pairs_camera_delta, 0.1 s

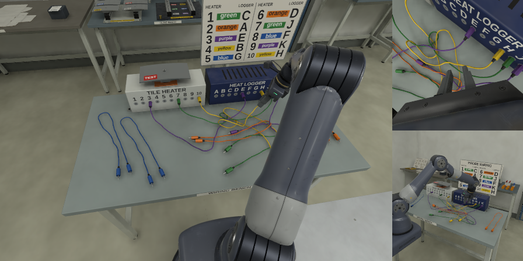R 282 -123 822, -33 47 82, 45 -69 58, 25. Base. Head -9 50. Camera 648, 1 -64 -77

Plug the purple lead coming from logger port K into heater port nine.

position x=-38 y=+23 z=-18 rotation rx=+0.2 ry=-10.2 rz=-12.3
